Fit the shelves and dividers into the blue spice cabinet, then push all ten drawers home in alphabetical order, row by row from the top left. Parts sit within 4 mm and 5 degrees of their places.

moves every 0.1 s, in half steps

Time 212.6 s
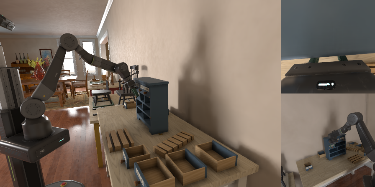C512 R489564536541590514532500405052e389468498

R490494496
R479492491500500498540
R466488485500500500540
R459488475500500500540
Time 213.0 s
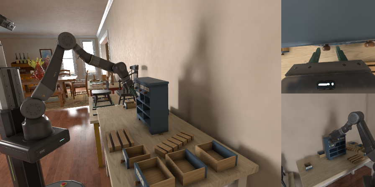C512 R486563535542590514532500405052e385465496

R464496456502500502540
R474506433501498504540
R482516406501498508521
R483522388501498508500
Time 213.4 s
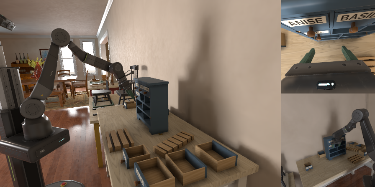C512 R479564521539591515533502406092e382462489

R485526378501498506500
R487526377501500506500
R489526375
R491526375499502504500
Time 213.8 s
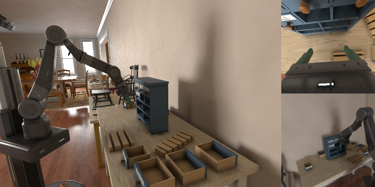C512 R477570494535592517534504406107e382460479

R491526375
R491526375
R491526375500502500500
R491526375
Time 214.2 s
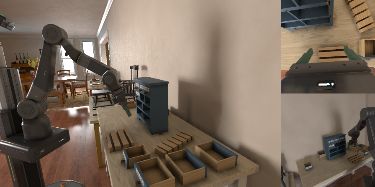C512 R476576468534593517533505406107e386461469

R491526375
R493526375498502498500
R493526375499502496500
R493526375499502494500
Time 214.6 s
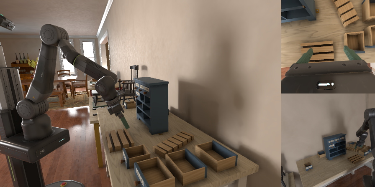C512 R475582441535592516532504405107e391464457

R495528378497502493500
R496528384497502493500
R497530400497502493500
R498532419497502493500
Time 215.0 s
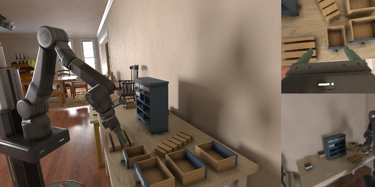C512 R474588416540591515531502405107e396469444

R502534448
R506534473499500496500
R507530493
R504520503
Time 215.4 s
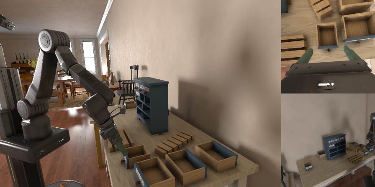C512 R475596408542589514531500405107e400474438

R501510504
hold
hold
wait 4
R499498504
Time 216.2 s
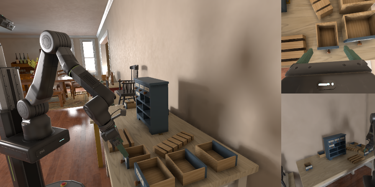C512 R476597409542589514531500405107e401474438

hold
hold
hold
R500506500
R502514502500500502500
